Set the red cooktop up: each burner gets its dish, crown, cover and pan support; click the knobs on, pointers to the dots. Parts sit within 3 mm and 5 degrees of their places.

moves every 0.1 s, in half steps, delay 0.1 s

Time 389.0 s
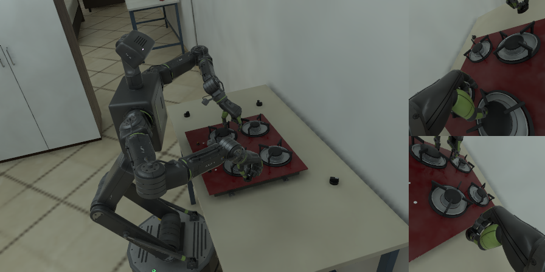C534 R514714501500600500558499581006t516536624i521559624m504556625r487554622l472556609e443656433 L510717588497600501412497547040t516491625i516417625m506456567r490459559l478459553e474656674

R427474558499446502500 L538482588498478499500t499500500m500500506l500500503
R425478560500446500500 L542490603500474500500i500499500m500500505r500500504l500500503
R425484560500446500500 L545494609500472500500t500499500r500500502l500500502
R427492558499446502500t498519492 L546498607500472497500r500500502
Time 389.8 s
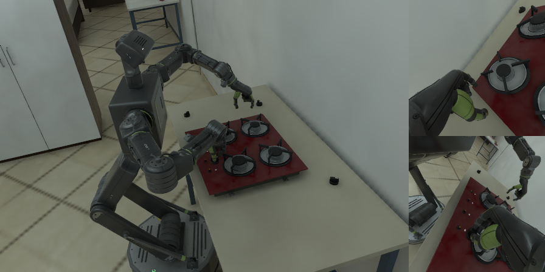C534 R483713525500600500484500599006t515536623i521559624m504556625r487554622l472556609e452655437 L530715632498600500401498510040t515491625i515416625m506457574r490460566l479460559e453658690

R472544519500482500500 L545506606500472500500l500501501
R487528508 L543508605501472498500
L543510605501472498500
R498500499 L544514603501474498500
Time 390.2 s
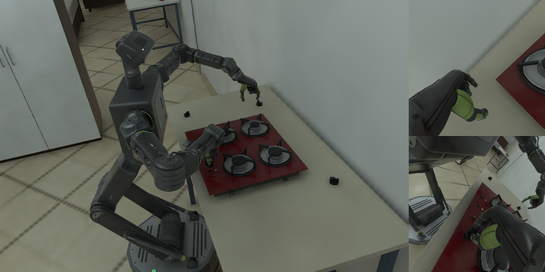C534 R480719528500600500476500597006t515536623i521559624m504556625r487554622l472556609e456657439 L542718658499600499401499487040t515491625i515416625m506457574r490460566l479461560e450659691

R498498499500500500500 L546516601501474498500
L543520597501474498500
L539524590501476498500e523504489
L530530568501482498500e524500487
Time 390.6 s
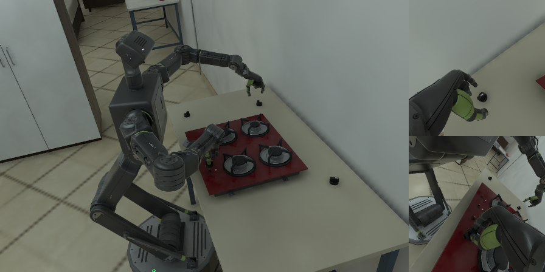C534 R480719528500600500476500597006t515536623i521559624m504556625r487554622l472556609e456656439 L550723677499600499404499471040t515491625i515416625m506457574r490460566l479461560e454660690

L519530543501488498500e519506491
L508518520
L501504506501498498500
hold
